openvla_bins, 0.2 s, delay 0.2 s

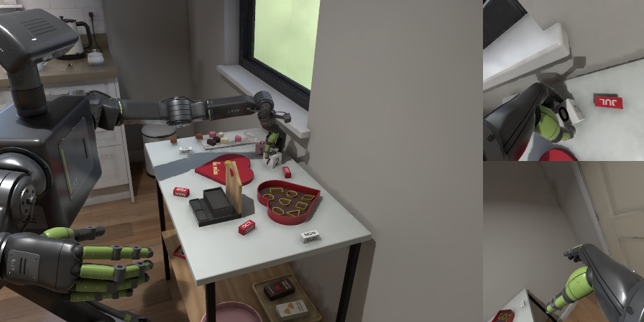R -174 118 548, 64 2 77, 75 18 -63, 96, tips 15 -12 123, 21 106 124, 4 106 125, -13 107 122, -28 104 102. L 119 -24 1462, -20 93 30, -68 8 -73, 32, tips 15 -14 125, 15 -79 126, 6 -44 74, -10 -40 66, -22 -39 59. Base. Camera 709, 2 -88 -47

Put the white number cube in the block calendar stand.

128 128 128 128 128 128 255 128 128 128 128 128 128 128 128 128 128 128 128 128 128 128 128 128 127 128 128 128 40 129 118 126 129 138 125 128 128 127 128 128 127 129 128 126 128 128 128
